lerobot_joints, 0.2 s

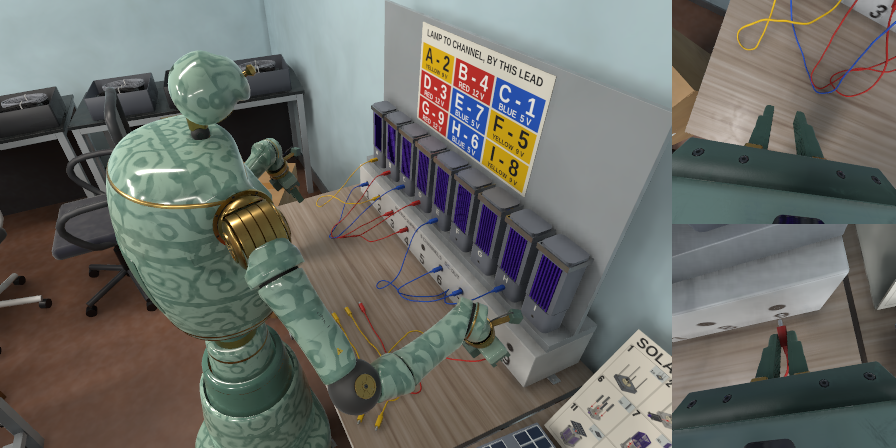R joints 9 51 -9 91 60 -69 38, 487 -485 80, 49 -8 -87, -17 -99 0, 11. L joints -1 11 3 137 64 -138 59, 365 275 156, 38 0 -93, 0 -100 0, 28. Torso joints 364. Base. Camera -108 -829 981, 38 68 -63, 85 -53 -6
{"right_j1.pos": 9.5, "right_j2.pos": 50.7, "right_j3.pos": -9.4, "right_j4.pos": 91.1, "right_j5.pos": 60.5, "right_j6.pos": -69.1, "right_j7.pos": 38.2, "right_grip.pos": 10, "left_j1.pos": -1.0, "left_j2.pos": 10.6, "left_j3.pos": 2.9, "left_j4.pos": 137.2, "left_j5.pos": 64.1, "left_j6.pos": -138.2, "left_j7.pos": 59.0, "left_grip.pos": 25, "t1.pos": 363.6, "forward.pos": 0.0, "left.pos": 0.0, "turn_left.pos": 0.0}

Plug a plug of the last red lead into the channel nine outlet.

{"right_j1.pos": 14.3, "right_j2.pos": 50.2, "right_j3.pos": -11.5, "right_j4.pos": 87.9, "right_j5.pos": 63.5, "right_j6.pos": -73.6, "right_j7.pos": 37.8, "right_grip.pos": 5, "left_j1.pos": -1.1, "left_j2.pos": 10.6, "left_j3.pos": 2.9, "left_j4.pos": 137.2, "left_j5.pos": 64.1, "left_j6.pos": -138.2, "left_j7.pos": 59.0, "left_grip.pos": 25, "t1.pos": 363.6, "forward.pos": 0.0, "left.pos": 0.0, "turn_left.pos": 0.0}
